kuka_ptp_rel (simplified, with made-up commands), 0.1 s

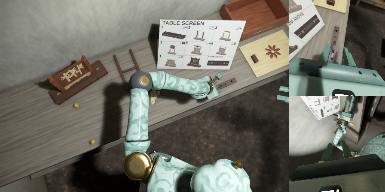R joints 94 45 -56 78 -74 96 45, 546 -155 388, -4 91 -40, -58 -35 -74, 30. L joints 107 27 -118 100 -137 35 48, 591 28 101, 52 -47 -71, -68 -73 -1, 40. Torso joints 288. Base. Camera 116 228 1212, 24 11 -96, 41 -91 0

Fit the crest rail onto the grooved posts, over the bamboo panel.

R: PTP_REL {A1 0.01, A2 -0.03, A3 -0.02, A4 -0.07, A5 -0.01, A6 0.02, A7 -0.04}
L: PTP_REL {A1 -0.86, A2 -0.39, A3 0.08, A4 -1.02, A5 -0.23, A6 -0.44, A7 -0.10}
